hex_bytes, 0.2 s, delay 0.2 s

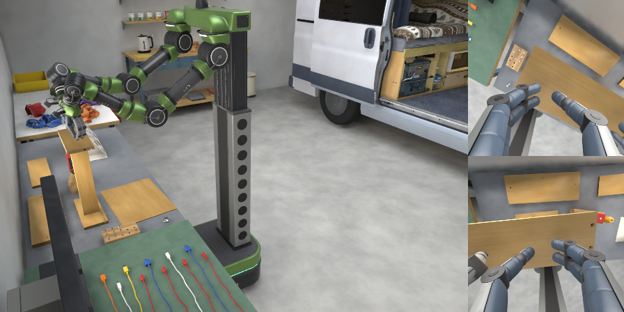R -743 601 1584, -3 100 4, -50 -5 86, 26, tips 0 -27 148, 12 17 147, -12 17 146. L -676 605 1484, 4 100 -3, -82 5 57, 17, tips 0 18 146, 12 -16 147, -12 -16 147. Base. Camera 1045, 0 43 90, 100 1 0

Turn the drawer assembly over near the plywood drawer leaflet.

80F80180A800800800DBE80080080080080080080080080080E808809800800800DC2800800800800800800800800800800800800
